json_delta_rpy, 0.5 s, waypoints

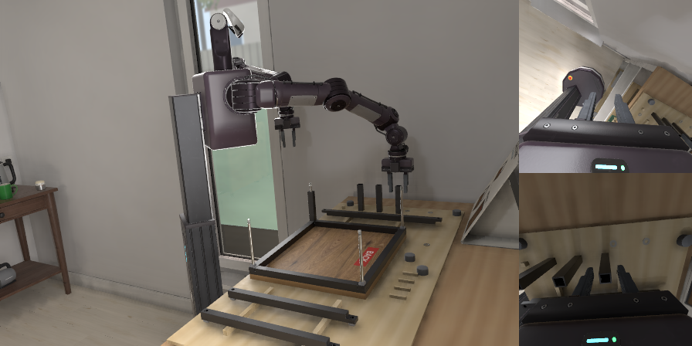R 646 -189 105, 0 0 -100, 67 -74 0, 44. L 370 230 270, 0 0 -100, 91 -41 0, 34. Base. Camera -299 -1605 564, 27 94 -21, 95 -29 -9

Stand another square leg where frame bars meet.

{"right": {"position": {"x": 0.0, "y": 0.0, "z": 0.1}, "rotation": {"roll": 0.0, "pitch": 0.1, "yaw": 0.0}, "grip": 0.00}, "left": {"position": {"x": 0.1, "y": 0.3, "z": -0.1}}, "base": {"forward": -0.1, "left": -0.1, "turn_left": 0.0}}
